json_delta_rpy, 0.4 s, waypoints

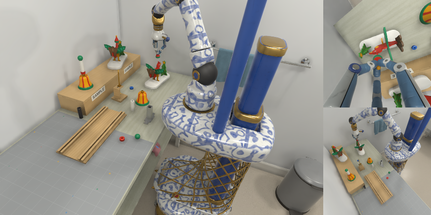R 423 -360 226, -2 -9 -100, 86 50 -6, 3, tips 0 -6 146, 9 4 146, -11 6 146. Base. Camera -36 857 766, 25 -75 -61, -93 -36 6

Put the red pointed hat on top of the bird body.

{"arm": {"position": {"x": 0.7, "y": -1.9, "z": -14.0}, "rotation": {"roll": -0.2, "pitch": -0.3, "yaw": 0.1}, "grip": 0.00, "thumb": {"thumb_x": 0.0, "thumb_y": 3.6, "thumb_z": -1.8}, "index": {"index_x": -6.0, "index_y": -2.7, "index_z": -3.0}, "middle": {"middle_x": 5.8, "middle_y": -2.9, "middle_z": -2.8}}, "base": {"forward": 0.0, "left": 0.1, "turn_left": 0.0}}
